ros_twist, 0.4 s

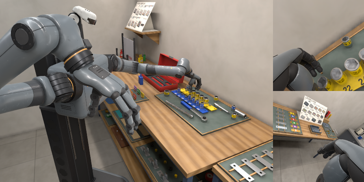R 423 -398 1198, 0 0 -100, 100 0 0, 96, tips 17 -13 122, 29 106 123, 6 107 125, -18 107 121. L 552 566 872, 1 1 -100, -66 -75 -2, 37, tips 16 -20 123, 26 -73 125, 6 -73 124, -13 -40 66. Base. Camera 621 -750 1453, -33 85 -42, 94 35 -2

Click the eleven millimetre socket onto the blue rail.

right_twist: {linear: {x: 0.000, y: 0.000, z: 0.000}, angular: {x: 0.00, y: 0.00, z: 0.00}}
right_gripper: {position: 0.096}
right_thumb: {thumb_x: 0.000, thumb_y: 0.000, thumb_z: 0.000}
right_index: {index_x: 0.000, index_y: 0.000, index_z: 0.000}
right_middle: {middle_x: 0.000, middle_y: 0.000, middle_z: 0.000}
right_ring: {ring_x: 0.000, ring_y: 0.000, ring_z: 0.000}
left_twist: {linear: {x: -0.008, y: 0.166, z: 0.061}, angular: {x: 0.00, y: 0.00, z: 0.00}}
left_gripper: {position: 0.037}
left_thumb: {thumb_x: 0.000, thumb_y: 0.000, thumb_z: 0.000}
left_index: {index_x: 0.000, index_y: 0.000, index_z: 0.000}
left_middle: {middle_x: 0.000, middle_y: 0.000, middle_z: 0.000}
left_ring: {ring_x: 0.000, ring_y: 0.000, ring_z: 0.000}
cmd_vel: {linear: {x: 0.000, y: 0.000}, angular: {z: 0.000}}
